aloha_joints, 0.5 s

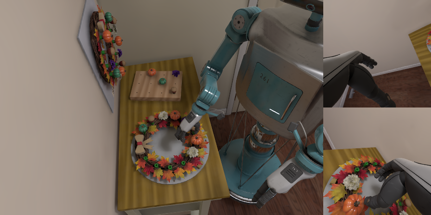R joints 18 18 -36 121 -2 -94 44, 425 -128 149, 0 1 -100, 100 -8 0, 56, tips 15 12 124, 21 82 126, 4 83 125. L joints 120 67 -109 134 66 -73 72, 421 250 357, 0 0 -100, -100 0 0, 96, tips 15 12 123, 21 -106 124, 4 -106 125. Torso joints 404. Base. Camera 743 291 1046, -27 -55 -79, -83 55 -10
[2.092, 1.163, -1.894, 2.340, 1.161, -1.277, 1.250, 1.00, 0.015, 0.012, 0.123, 0.021, -0.106, 0.124, 0.004, -0.106, 0.125, 0.315, 0.306, -0.635, 2.110, -0.038, -1.644, 0.767, 0.58, 0.015, 0.012, 0.124, 0.021, 0.082, 0.126, 0.004, 0.083, 0.125, 0.404, 0.000, 0.000, 0.000]

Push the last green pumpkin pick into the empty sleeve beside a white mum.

[2.090, 1.163, -1.895, 2.340, 1.158, -1.277, 1.252, 1.00, 0.015, 0.012, 0.123, 0.021, -0.106, 0.124, 0.004, -0.106, 0.125, 0.132, 0.532, -0.347, 2.363, 0.079, -1.740, 0.831, 0.58, 0.015, 0.012, 0.124, 0.021, 0.082, 0.126, 0.004, 0.083, 0.126, 0.405, 0.000, 0.000, 0.000]
